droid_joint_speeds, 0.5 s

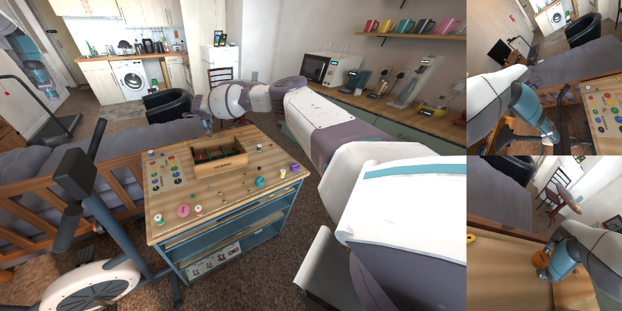R joints 113 50 -108 63 57 -65 71, 888 -599 87, -11 -11 -99, 68 -73 1, 22, tips 21 28 153, 22 86 155, 9 53 86. L joints 109 11 -47 83 41 -109 47, 832 -41 491, 0 0 -100, -100 0 0, 119, tips 22 14 152, 30 -130 154, 6 -130 154. Torso joints 470. Camera 180 -62 620, 52 -56 -64, -73 -68 0

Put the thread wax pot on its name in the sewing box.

[0.20, 0.24, -0.01, 0.68, -0.06, -0.61, 0.51, 0.94, 0.000, 0.000, 0.000, 0.000, 0.000, 0.000, 0.000, 0.000, -0.010, -0.01, 0.00, 0.00, 0.00, 0.00, 0.00, 0.00, 0.00, 0.000, 0.000, 0.000, 0.000, 0.000, 0.000, 0.000, 0.000, 0.000, 0.002]
